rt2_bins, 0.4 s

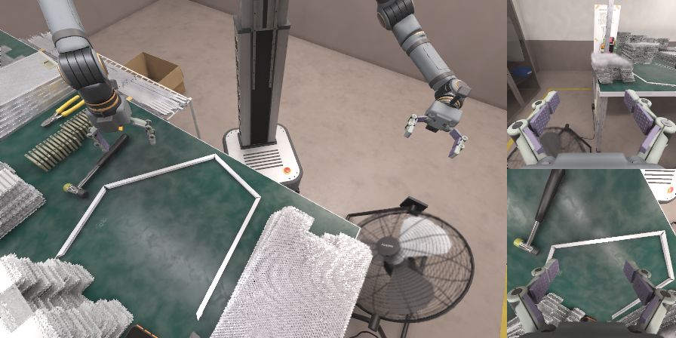R 394 -468 905, 0 0 -100, 0 100 0, 106. L 553 308 913, 69 -72 -7, -72 -69 3, 106. Camera 879 -245 1436, -54 13 -83, 20 98 1

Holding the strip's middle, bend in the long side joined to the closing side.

0 129 126 123 119 123 157 0 127 111 122 134 126 115 94
